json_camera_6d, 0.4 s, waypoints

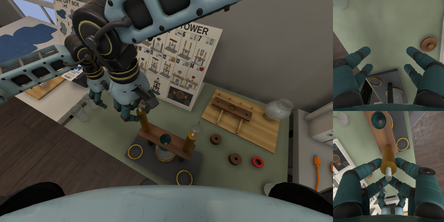R -82 -3 374, 0 53 85, -71 59 -37, 18, tips 18 -17 130, 19 17 131, -19 5 126, -19 -4 126. L -239 -55 557, 0 53 85, 71 -60 37, 62, tips 19 39 131, 19 -39 131, -19 -39 131, -19 39 131. Base. Head 0 58. Camera 1335, 0 -53 -85
{"right": {"position": [-0.082, -0.003, 0.374], "rotation": [0.700, 0.604, -0.381, -0.714, 0.592, -0.374], "gripper": 0.018, "thumb": [0.018, -0.017, 0.130], "index": [0.019, 0.017, 0.131], "middle": [-0.019, 0.005, 0.126], "ring": [-0.019, -0.004, 0.126]}, "left": {"position": [-0.239, -0.055, 0.557], "rotation": [-0.707, -0.600, 0.374, 0.707, -0.602, 0.371], "gripper": 0.062, "thumb": [0.019, 0.039, 0.131], "index": [0.019, -0.039, 0.131], "middle": [-0.019, -0.039, 0.131], "ring": [-0.019, 0.039, 0.131]}, "base": [0.000, 0.000, 0.000], "head": [0.001, 1.012]}

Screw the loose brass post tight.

{"right": {"position": [-0.071, -0.008, 0.376], "rotation": [0.032, 0.848, -0.529, -0.999, 0.026, -0.019], "gripper": 0.003, "thumb": [0.018, 0.013, 0.114], "index": [0.019, -0.026, 0.101], "middle": [-0.019, -0.024, 0.104], "ring": [-0.019, 0.025, 0.104]}, "left": {"position": [-0.239, -0.055, 0.557], "rotation": [-0.707, -0.601, 0.373, 0.707, -0.602, 0.371], "gripper": 0.062, "thumb": [0.019, 0.039, 0.131], "index": [0.019, -0.040, 0.131], "middle": [-0.019, -0.039, 0.131], "ring": [-0.019, 0.039, 0.131]}, "base": [0.000, 0.000, 0.000], "head": [-0.001, 1.010]}
